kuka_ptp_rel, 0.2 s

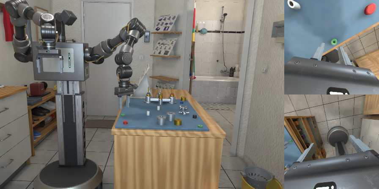R joints 141 -12 -121 91 -44 48 -161, 453 60 1144, 0 0 -100, 0 -100 0, 110. L joints -40 134 2 120 -36 9 2, 400 468 932, -1 0 -100, 64 -77 0, 45. Torso joints 734. Base. Camera 1725 524 1292, -98 4 -21, 3 100 3

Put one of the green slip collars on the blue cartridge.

R: PTP_REL {A1 -0.06, A2 0.13, A3 -0.04, A4 0.12, A5 0.04, A6 -0.11, A7 -0.03}
L: PTP_REL {A1 -2.55, A2 0.07, A3 1.84, A4 -1.10, A5 -0.01, A6 -0.58, A7 0.33}
